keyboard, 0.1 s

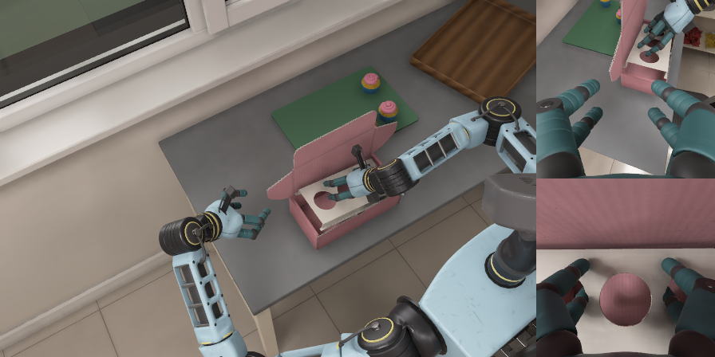R 129 1151 666, -40 81 42, 86 17 49, 78, tips 19 -47 131, 19 47 131, -19 47 131, -19 -48 131. L -103 1010 525, 53 63 57, 73 0 -68, 55, tips 19 36 131, 19 -36 131, -19 -36 131, -19 36 131. Base. Camera 2031, -5 86 51, 100 6 0

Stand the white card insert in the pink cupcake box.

R> a1 f12 s1 i1 l2 x1
